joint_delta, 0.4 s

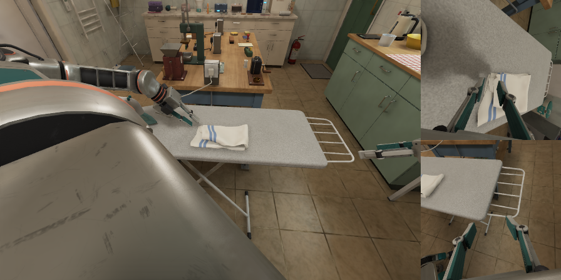R joints 82 11 -81 53 -97 67 -54, 740 26 1010, 22 61 -77, 94 -34 0, 72. L joints 77 104 -100 104 -75 40 18, 447 612 929, 57 -26 -78, 54 -60 59, 32. Torso joints 340. Camera 92 63 1431, 46 55 -69, 77 -64 0

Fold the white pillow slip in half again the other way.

R500499500499500500500500 L500501500498503502495500
